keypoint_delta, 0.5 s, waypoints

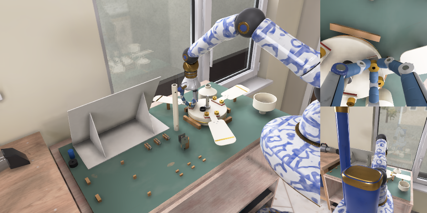R 109 630 1048, 0 100 0, -35 0 94, 15, tips 0 -15 146, 14 7 146, -13 8 146. Base. Camera 733, -4 52 85, 100 8 0

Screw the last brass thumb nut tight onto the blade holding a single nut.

R500500500474500516526500481t500514493i483491490m517488489 B500500500
